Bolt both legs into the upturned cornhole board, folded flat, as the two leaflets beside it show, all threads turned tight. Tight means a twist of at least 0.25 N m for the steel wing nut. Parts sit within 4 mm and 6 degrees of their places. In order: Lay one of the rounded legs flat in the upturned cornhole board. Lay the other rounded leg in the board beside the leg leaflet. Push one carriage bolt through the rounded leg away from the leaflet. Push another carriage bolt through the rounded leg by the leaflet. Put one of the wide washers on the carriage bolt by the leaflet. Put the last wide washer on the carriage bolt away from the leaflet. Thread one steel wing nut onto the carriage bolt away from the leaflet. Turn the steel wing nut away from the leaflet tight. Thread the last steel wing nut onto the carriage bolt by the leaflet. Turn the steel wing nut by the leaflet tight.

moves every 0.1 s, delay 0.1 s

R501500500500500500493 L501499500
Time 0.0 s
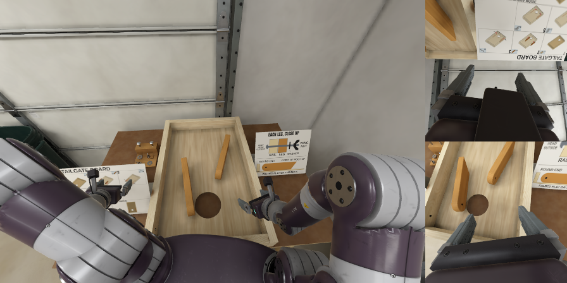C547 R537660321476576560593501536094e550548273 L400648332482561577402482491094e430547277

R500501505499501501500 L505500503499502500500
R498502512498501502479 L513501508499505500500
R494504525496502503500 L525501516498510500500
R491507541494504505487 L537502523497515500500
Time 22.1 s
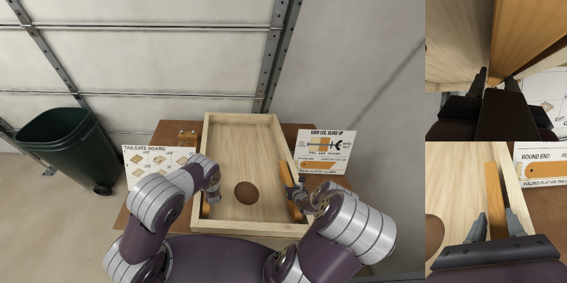C547 R608709360515564575598483494043e581609294 L492710367490572568402482505043e489602314

R496485500 L501486499500500500500
R495480500 L502481499
R491478503500499500500 L503476504
R475484514500494502500 L502472520498502501500
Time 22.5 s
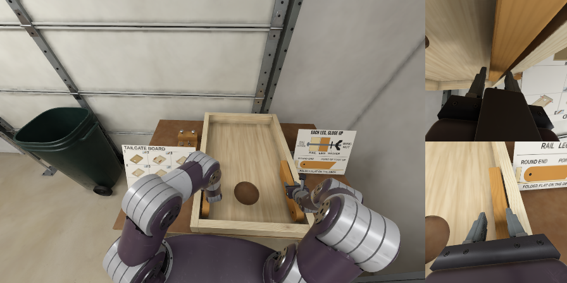C547 R606702360515564575598483494043e578601293 L494703367490572569402481506043e489594313

R459493525500489505500 L499470536496504503500
R451499531500487506500 L497470546495506503500
R446501533501486506500 L497469550495507502500
R445501531501485506500 L497468549495508499500
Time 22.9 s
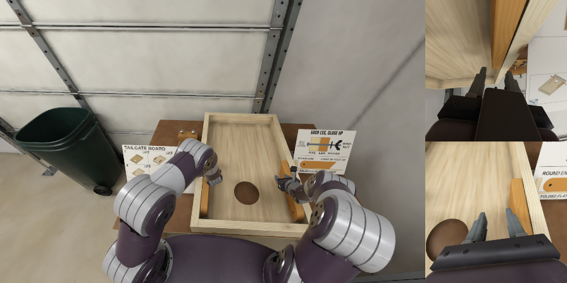C547 R589700372499565576599490510043e573601301 L494690384492576565403478514043e482584320

R444500530501485506500 L497467548496511495500
R444499529502486505500 L496466547498513492500
R444498528502486505500 L495466547500515490500
R443498527501487505500 L495466545502516489500
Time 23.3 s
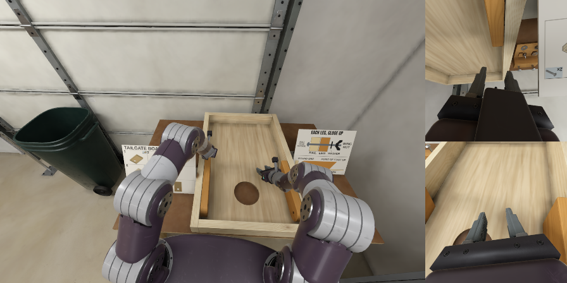C547 R567700384480563575596496528043e567603308 L493678403506579561406485529043e475579325

R443498527502487504500 L494470539503515488500
R444498526502487503500 L495476528503511490500
R444497526502488502500 L497484517503507494500
R445496525502489502500 L499492507
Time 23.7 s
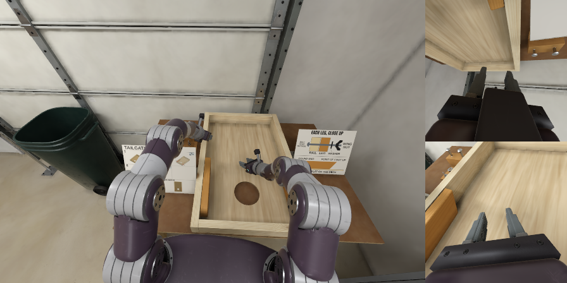C547 R543700397463560571589501546043e558608316 L491665420531574560412498548043e464584328

R445496524502490502500 L500497501501501499500
R450496521503491501500
R458496517503493500500
R470497512502495501500
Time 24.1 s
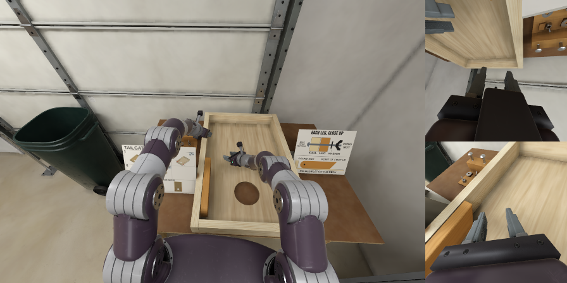C547 R519699408451558566581501559043e548614323 L491663422534572560414499551043e462585328

R482498507501497501500
R493499502
R498499499501499500500
hold
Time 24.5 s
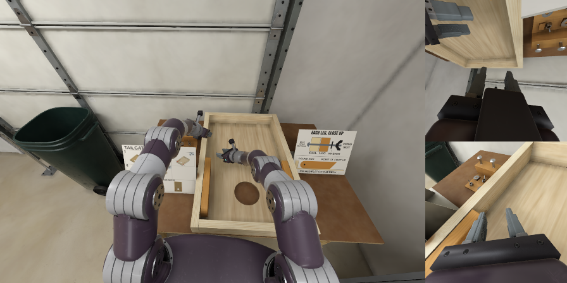C547 R510698412448556564578501563043e544617325 L491663422534572560414499551043e462585328

hold
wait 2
R501499499 L501499499
R502499499 L502500498
hold
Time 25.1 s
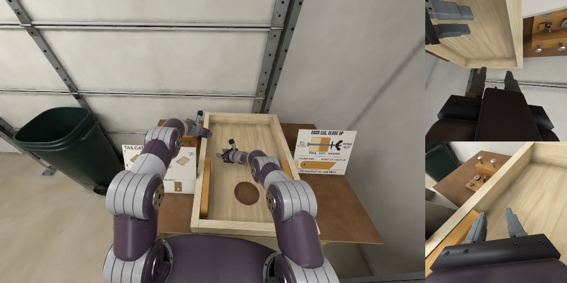C547 R510698412447556564577500563043e544617325 L491664422534572560414499551043e463586328

hold
L500498499
hold
B503502500
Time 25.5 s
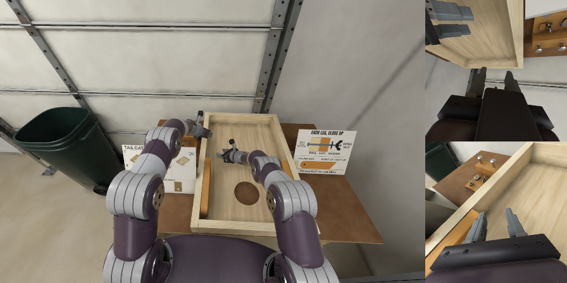C547 R511698412447556564577500563043e544617325 L491663422534572560414499551043e463586328

B510508501
B520515503
B530522504
B538528504
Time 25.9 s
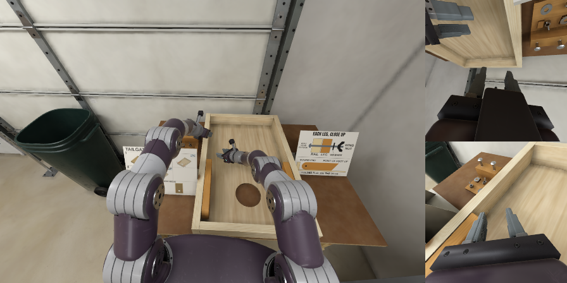C547 R510698413447556564577500563043e543617328 L491663423534572560414498551043e461586331

B544533505
R499499500 B547536506
B549537506
B549537505
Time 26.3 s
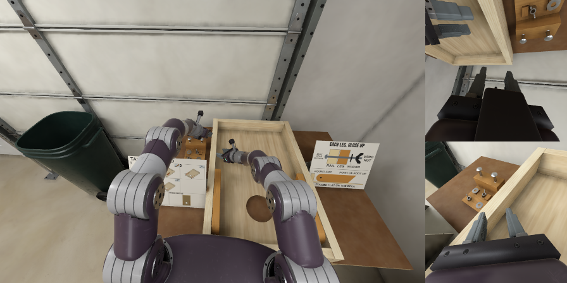C547 R511698412447556564577500563043e542617328 L491664422534573560414499551043e461586331

B547536505
B542532505
B535527504
L502498496 B527521503
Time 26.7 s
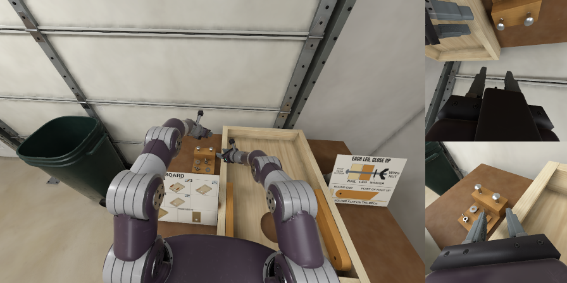C547 R511699411447556564577500563043e544617325 L492664421535572560414499551043e462585329

B518514503
B509506502
hold
hold
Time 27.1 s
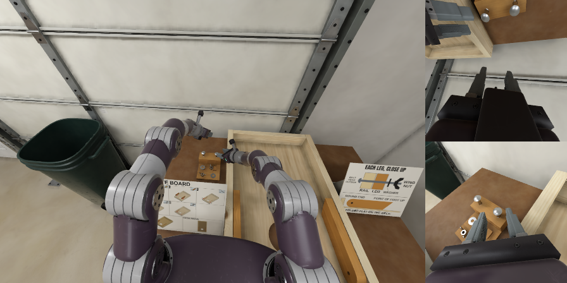C547 R511698411447556564577500563043e545617324 L492664421535572560414499551043e464585327

hold
hold
hold
hold
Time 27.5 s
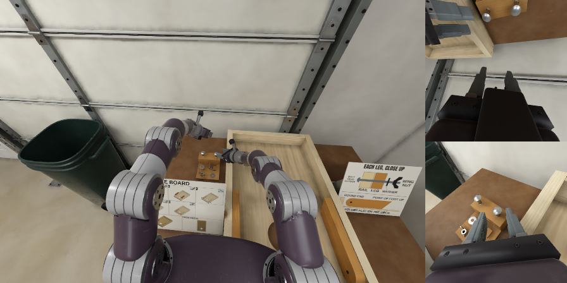C547 R511698412447556564577500563043e544617325 L491664422534572560414499551043e463586329

hold
hold
hold
R500501502 L497506498500503499500
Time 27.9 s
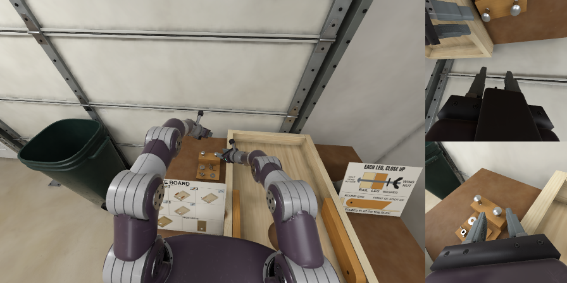C547 R511698412447556564577500563043e544617325 L491663422534572560414499551043e463586328

R499503504500501500500 L494514497500506498500
R499502503 L488527495500510496500
L484537494500514494500
L481544492503515493500
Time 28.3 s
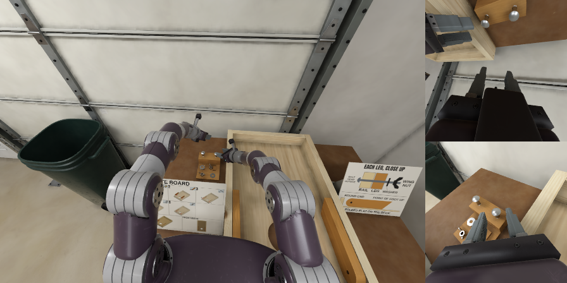C547 R510699413448556564578500563043e544619326 L488673421544571555421503561043e456598331

L481547491506513493500
L482545492508510493500
L484540492509508494500
L488529494508505496500
